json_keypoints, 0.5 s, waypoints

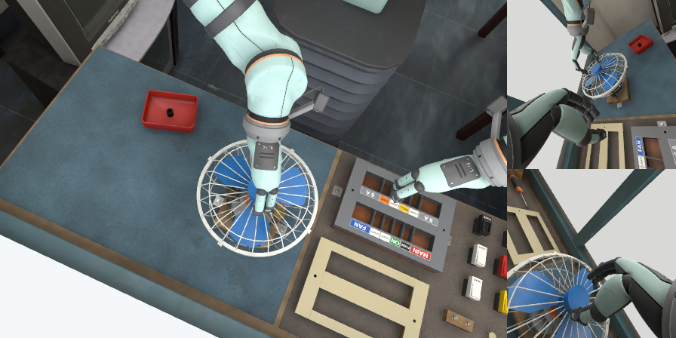R 518 -16 214, 0 0 -100, 94 33 0, 54, tips 13 6 104, 20 72 106, 5 72 105. L 435 203 252, 0 0 -100, -61 79 0, 22, tips 12 -22 105, 20 -57 106, 5 -57 105. Base. Camera 714 -15 756, -38 -5 -93, -38 92 11
{"right": {"points": [517.7, -16.4, 334.3, 483.1, -28.1, 214.2, 552.6, -3.8, 214.3], "thumb": [12.9, 5.9, 104.2], "index": [19.8, 72.1, 105.6], "middle": [5.3, 72.2, 105.0]}, "left": {"points": [435.0, 203.7, 371.7, 422.2, 220.0, 251.7, 448.0, 186.8, 251.8], "thumb": [12.4, -22.3, 104.6], "index": [20.1, -56.8, 105.7], "middle": [5.0, -57.2, 105.4]}, "base": [0.0, 0.0, 0.000]}

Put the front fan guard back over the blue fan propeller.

{"right": {"points": [489.2, -87.5, 370.4, 456.0, -102.3, 250.2, 523.2, -72.1, 250.6], "thumb": [12.6, 6.4, 104.2], "index": [19.8, 72.0, 105.7], "middle": [5.1, 72.6, 104.9]}, "left": {"points": [434.5, 203.4, 371.9, 421.7, 219.9, 251.8, 447.6, 186.6, 251.9], "thumb": [12.4, -22.2, 104.7], "index": [20.1, -56.7, 105.7], "middle": [5.1, -57.1, 105.4]}, "base": [-0.1, 0.0, 0.000]}
